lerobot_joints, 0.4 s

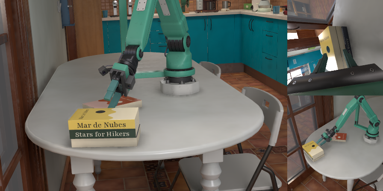R joints 32 31 115 -20 76, 498 -314 96, 68 -43 -60, -62 11 -78, 50. Camera 1761 -321 420, -97 9 -24, 10 99 -4
{"j1.pos": 32.3, "j2.pos": 31.4, "j3.pos": 115.2, "j4.pos": -19.9, "j5.pos": 76.3, "grip.pos": 45}

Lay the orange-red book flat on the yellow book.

{"j1.pos": 34.8, "j2.pos": 20.6, "j3.pos": 116.0, "j4.pos": 3.0, "j5.pos": 57.3, "grip.pos": 84}
